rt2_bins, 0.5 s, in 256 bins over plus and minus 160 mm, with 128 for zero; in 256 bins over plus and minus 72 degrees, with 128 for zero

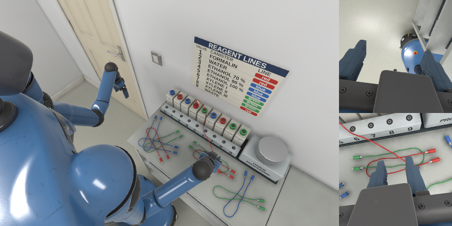R 467 -331 205, 66 0 -75, 1 -100 1, 34. L 500 426 162, 0 0 -100, 0 -100 0, 94. Base. Camera 109 -391 1065, 41 39 -82, 62 -78 -6

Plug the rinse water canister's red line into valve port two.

0 129 118 89 101 174 147 132 128 128 128 128 128 128 0 128 128 128
